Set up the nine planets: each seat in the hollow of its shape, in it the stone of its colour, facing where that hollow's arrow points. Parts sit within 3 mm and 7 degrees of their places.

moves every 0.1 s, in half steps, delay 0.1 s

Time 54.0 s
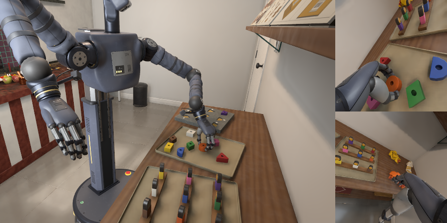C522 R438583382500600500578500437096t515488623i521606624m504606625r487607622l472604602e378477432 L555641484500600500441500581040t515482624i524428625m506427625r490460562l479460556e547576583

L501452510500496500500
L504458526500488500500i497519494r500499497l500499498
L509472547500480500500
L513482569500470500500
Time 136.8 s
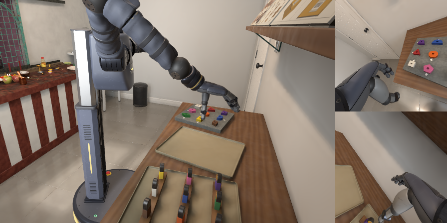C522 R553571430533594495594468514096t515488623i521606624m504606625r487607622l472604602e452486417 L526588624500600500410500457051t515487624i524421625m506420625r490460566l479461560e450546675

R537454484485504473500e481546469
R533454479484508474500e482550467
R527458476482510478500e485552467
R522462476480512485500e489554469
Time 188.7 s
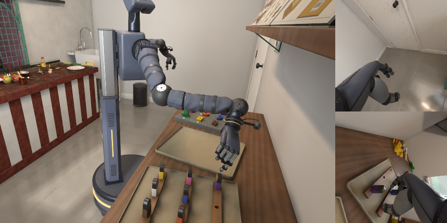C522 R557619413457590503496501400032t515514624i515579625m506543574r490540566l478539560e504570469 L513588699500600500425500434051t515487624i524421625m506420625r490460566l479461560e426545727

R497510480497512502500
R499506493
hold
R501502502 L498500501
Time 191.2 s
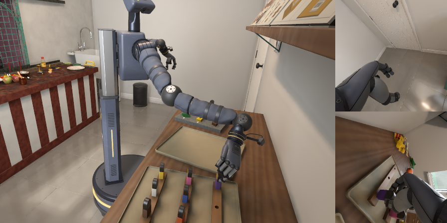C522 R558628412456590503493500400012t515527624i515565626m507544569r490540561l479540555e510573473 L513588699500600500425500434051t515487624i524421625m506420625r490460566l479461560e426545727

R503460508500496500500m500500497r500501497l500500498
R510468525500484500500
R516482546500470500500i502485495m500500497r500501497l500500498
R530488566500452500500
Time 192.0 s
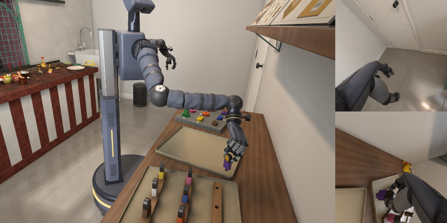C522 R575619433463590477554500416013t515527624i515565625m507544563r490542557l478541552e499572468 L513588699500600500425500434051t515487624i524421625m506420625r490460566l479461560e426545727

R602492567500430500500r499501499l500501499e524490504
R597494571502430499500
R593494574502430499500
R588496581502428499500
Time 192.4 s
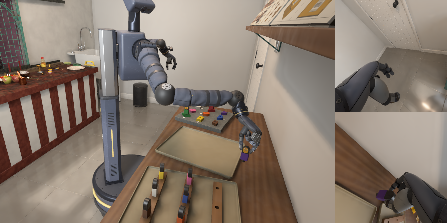C522 R594618446477590462586501449013t515527624i515565625m507545563r490542556l478542551e503571469 L513588699500600500425500434051t515487624i524421625m506420625r490460566l479461560e426545727

R583498588500428497500 L498500501
R573500595500430497500
R564498600502430499500
R554496603503428498500
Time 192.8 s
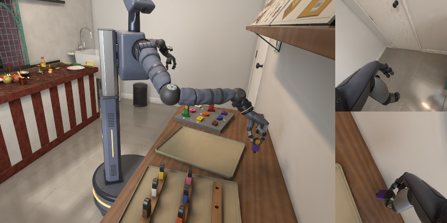C522 R612618466499590456600501500013t515527624i515565625m507545563r490542556l478542551e509572472 L513588699500600500425500434051t515487624i524421625m506420625r490460566l479461560e426545727

R545496608503430498500
R535498611502432499500
R527498614502432499500
R517496614502432499500
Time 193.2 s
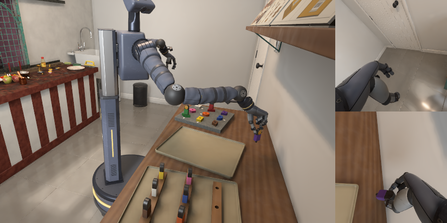C522 R622618494524590464583501556013t515527624i515565625m507545563r490542556l478542551e515573476 L513588699500600500425500434051t515487624i524421625m506420625r490460566l479461560e426545727

R508496616502434499500
R500498615502436499500
R493498616502436499500
R487496615502438499500
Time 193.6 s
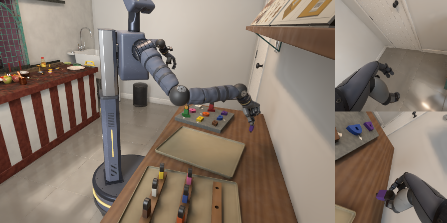C522 R622618520539590480546501589013t515527624i515565625m507545563r490542556l478542551e521576482 L513588699500600500425500434051t515487624i524421625m506420625r490460566l479461560e426545727

R480494613502438499500
R473492611500438500500
R469494612501438502500
R463494611501438502500
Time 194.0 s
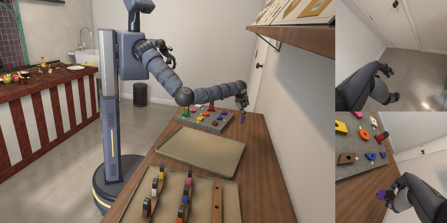C522 R617617546544590500500500600013t515527624i515565625m507545563r490542556l478542551e528580490 L513588699500600500425500434051t515487624i524421625m506420625r490460566l479461560e426545727

R461492608500436500500
R462492607500434500500 L502500499
R466494609501432502500 L500500500
R481496607501430502500
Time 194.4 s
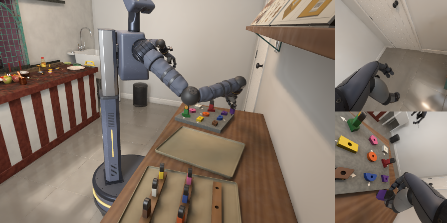C522 R609616567540590518457501590013t515527624i515565625m507545563r490542556l478542551e534582500 L513588699500600500425500434051t515487624i524421625m506420625r490460566l479461560e426545727

R495496603500432500500
R507496589500440500500
R512498570500452500500 L500500500
R510504541500470500500
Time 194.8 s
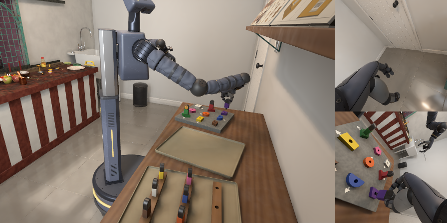C522 R608615589526590535420500560013t515527624i515565625m507545563r490542556l478542551e547577523 L513588699500600500425500434051t515487624i524421625m506420625r490460566l479461560e426545727

R507510518500486500500
R502512503
R500510500499500498500
R500506500
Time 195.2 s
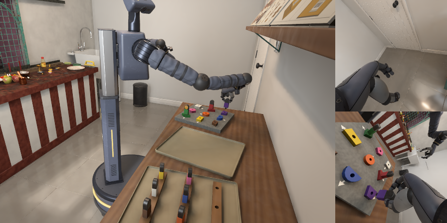C522 R609617593522590538414500551013t515527624i515565625m507545563r490542556l478542551e551572534 L513588699500600500425500434051t515487624i524421625m506420625r490460566l479461560e426545727

L498500501
hold
hold
R500498500
hold
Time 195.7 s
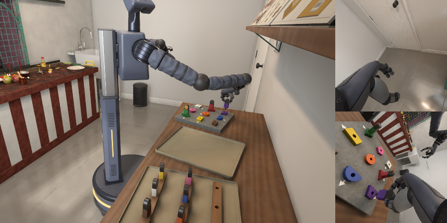C522 R609618594523590537414500551013t515527624i515565625m507545563r490542556l478542551e551573534 L513588699500600500425500434051t515487624i524421625m506420625r490460566l479461560e426545727

hold
R497506500
R495512497
R493516495 L502500499
R495518497
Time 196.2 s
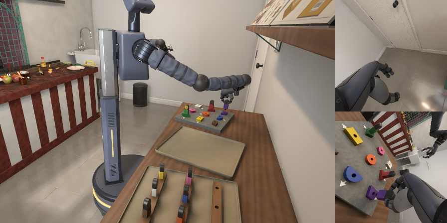C522 R608620593523590537414501551013t515527624i515565625m507545563r490542556l478542551e550574534 L513588699500600500425500434051t515487624i524421625m506420625r490460566l479461560e426545727

R499518498
R500514500t502516495r500501500
R500510500
R500510500
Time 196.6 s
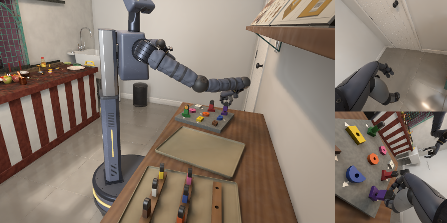C522 R608624593523590537414500551012t515527624i515565625m507545563r490543556l478542551e550575534 L513588699500600500425500434051t515487624i524421625m506420625r490460566l479461560e426545727

R500510500
R499510498
R499508498
R500504500
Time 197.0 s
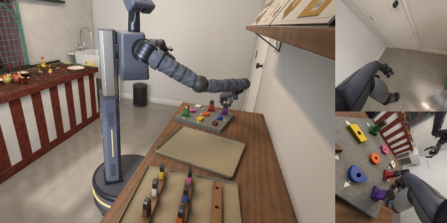C522 R608626593523590537414500551012t515527624i515565625m507545563r490543556l478542551e550575535 L513588699500600500425500434051t515487624i524421625m506420625r490460566l479461560e426545727

R500502503 L497498500
hold
L500500500
hold
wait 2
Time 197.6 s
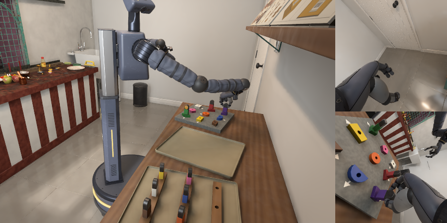C522 R608626593523590537414501551012t515527624i515565625m507545563r490543556l478542551e550576535 L513588699500600500425500434051t515487624i524421625m506420625r490460566l479461560e426545727

hold
Rt501508498i501492498
R500500500t500501500i500500501
R500498500t500499500i500502500
R500496500t500497500i500502500
R500486500t500496500i500503499
R500474500t500492500i500508500m500499503r500499502l500499501
R500460497t500494500i500508500m500500506r500500504l501498505
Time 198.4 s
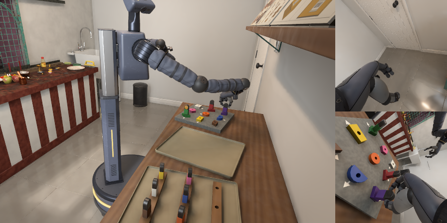C522 R608624593523590537414501551018t515523624i515568625m507545563r490543556l478542551e550575534 L513588699500600500425500434051t515487624i524421625m506420625r490460566l479461560e426545727

R501450494498502501500m500500506r500499504l500499504
R499458483498512501500m499500506r500497504l501498504
R495474465497524502500m499499505r500497504l501499504
R494486441495540507500m500499504r500499504l501499504e474518419
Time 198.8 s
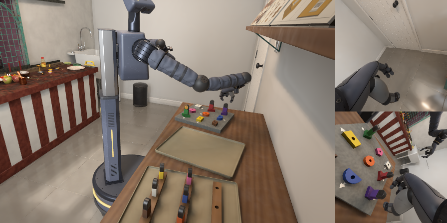C522 R608615590525591534418501557027t515518624i515575626m506544571r490541561l478539556e549575527 L513588699500600500425500434051t515487624i524421625m506420625r490460566l479461560e426545727

R495490423495552507500r500501503l500501503
R491494412495560509500r500500502l500500501
R492494409495564509500r500500502l500500501
R493494408495564509500m500500501
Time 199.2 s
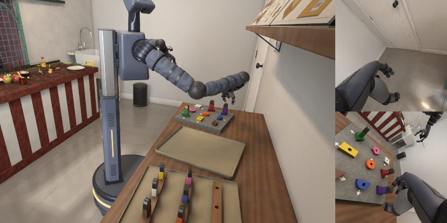C522 R607613572530593519448500585027t515518624i515576626m507543574r490540565l478539559e539579505 L513588699500600500425500434051t515487624i524421625m506420625r490460566l479461560e426545727

R493496408496564511500
R493498408499564511500
R495498410499564511500
R496498418500558510500
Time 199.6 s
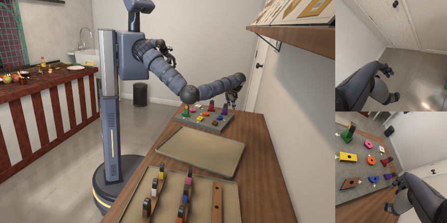C522 R605612551528596501494500600027t515518624i515576626m507543574r490540566l478539560e528577488 L513588699500600500425500434051t515487624i524421625m506420625r490460566l479461560e426545727

R498500430502548509500
R498502453501532504500
R499500473500518503500
R500500490500508503500
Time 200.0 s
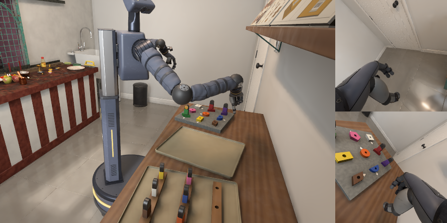C522 R605612538522597494526500597027t515518624i515576626m507543574r490540566l478539560e521574480 L513588699500600500425500434051t515487624i524421625m506420625r490460566l479461560e426545727

R499500496
hold
hold
R500500503 B500500499
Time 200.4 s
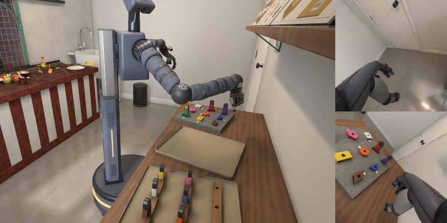C522 R604612537521598494528500596027t515518624i515576626m507543574r490540566l478539560e521573480 L513588699500600500425500434051t515487624i524421625m506420625r490460566l479461560e426545727

B500500492
B500500479
R500500497 B500500463
B500500451
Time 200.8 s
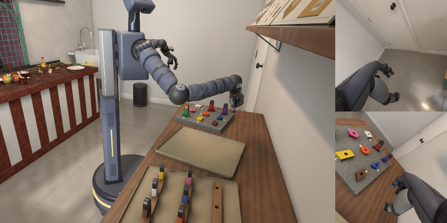C522 R602612530521598493532501595027t515518624i515576626m507543574r490540566l478539560e518573478 L517588696500600500422500437051t515487624i524421625m506420625r490460566l479461560e430545728

R500500494500502500500 L503498497 B500500441
L503500497 B500500434
R499500499 B500500430
B500500430
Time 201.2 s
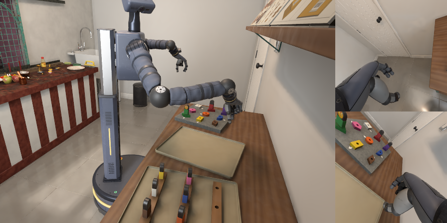C522 R589612501519598489550501587027t515518624i515576626m507543574r490540566l478539560e498573466 L537588680500600500412500452051t515487624i524421625m506420625r490460566l479461560e455546727

B500500432
B499500438
B499500447
B500500458
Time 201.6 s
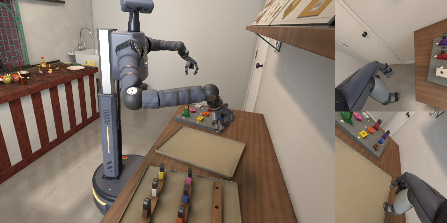C522 R566612470516598485567500574027t515518624i515576626m507543574r490540566l478539560e466573456 L554588656500600500404500473051t515487624i524421625m506420625r490460566l479461560e489546719

R501498503 L498500504 B500500472
R503500503 B500500487
R502500505 L498500504
hold
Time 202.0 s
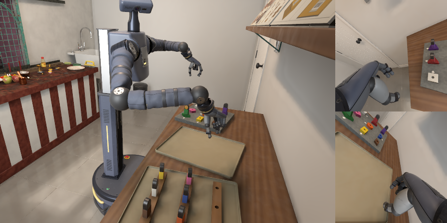C522 R560612464515598484571500570027t515518624i515576626m507543574r490540566l478539560e459573455 L558588650500600500402500478051t515487624i524421625m506420625r490460566l479461560e496546717

hold
hold
hold
E505500
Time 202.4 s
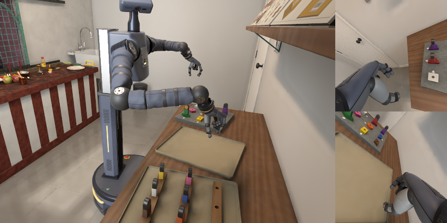C522 R560612464515598484571500570027t515518624i515576626m507543574r490540566l478539560e460573455 L558588651500600500402500478051t515487624i524421625m506420625r490460566l479461560e495545717

E524500
E555499
E584499
E600500
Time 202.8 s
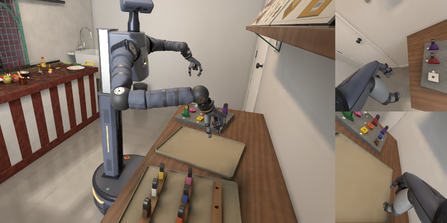C522 R560612465515598484571501570027t515518624i515576626m507543574r490540566l478539560e460573455 L558588651500600500402500478051t515487624i524421625m506420625r490460566l479461560e495545717

E596500
E571500
hold
hold
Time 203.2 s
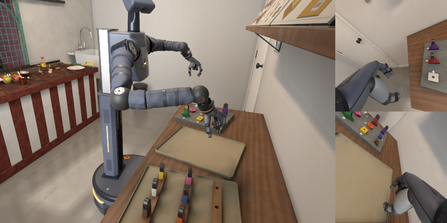C522 R560612465515598484571501570027t515518624i515576626m507543574r490540566l478539560e460573455 L558588651500600500402500478051t515487624i524421625m506420625r490460566l479461560e495545717

hold
hold
hold
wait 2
R497500492500508500500t500496500i500504500
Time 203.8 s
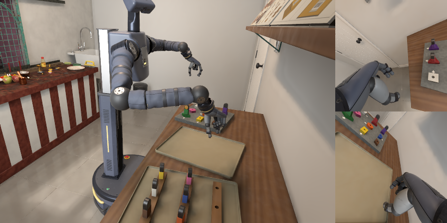C522 R560612464515598484571501570027t515518624i515576626m507543574r490540566l478539560e460573455 L558588651500600500402500478051t515487624i524421625m506420625r490460566l479461560e495545717

R496500481500518500500
R494500460503532500500
R494500440503548500500
R491500425501558502500
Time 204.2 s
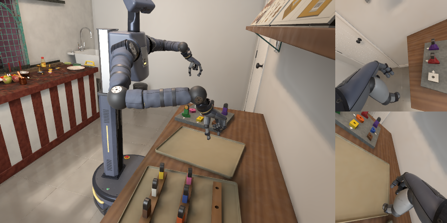C522 R559612456510598482586500551032t515514624i515579626m507543574r490540566l478539560e456571453 L558588651500600500402500478051t515487624i524421625m506420625r490460566l479461560e495545717

R487500423503562500500
R482500424502566499500
R479498429500566500500
R474498433501566502500
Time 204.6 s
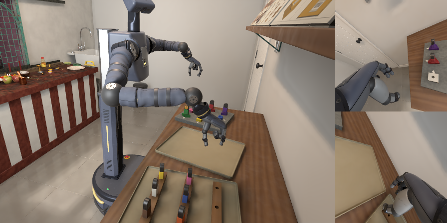C522 R555612441502598481599500510032t515514624i515579626m507543574r490540566l478539560e452569452 L558588651500600500402500478051t515487624i524421625m506420625r490460566l479461560e495545717

R471500435503566500500
R467504440502566499500
R462508446502566499500
R457514450502566499500
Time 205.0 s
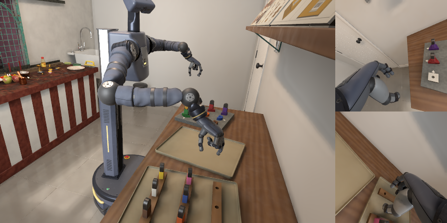C522 R548613427494599485592500461032t515514624i515579626m507543574r490540566l478539560e449567451 L558588651500600500402500478051t515487624i524421625m506420625r490460566l479461560e495545717

R455518451500566500500
R456516453501566502500
R456514453503566500500
R458510449502566499500
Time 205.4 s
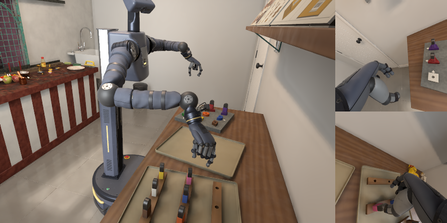C522 R537616415488599492556500417032t515514624i515579626m507543574r490540566l478539560e449570452 L558588651500600500402500478051t515487624i524421625m506420625r490460566l479461560e495545717

R462508444502566499500
R465506441499566498500
R468508442499566498500
R470508445500560500500
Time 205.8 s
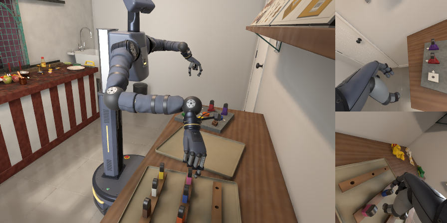C522 R530618404488599498515500401032t515514624i515579626m507543574r490540566l478539560e453573454 L558588651500600500402500478051t515487624i524421625m506420625r490460566l479461560e495545717

R475508451500552500500
R484508467500536500500
R490508483500522500500
R494506492
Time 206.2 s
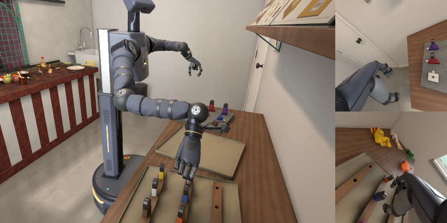C522 R525619395488599503481500402032t515514624i515579626m507543574r490540566l478539560e463575456 L558588651500600500402500478051t515487624i524421625m506420625r490460566l479461560e495545717

R499506498500502500500
hold
hold
hold
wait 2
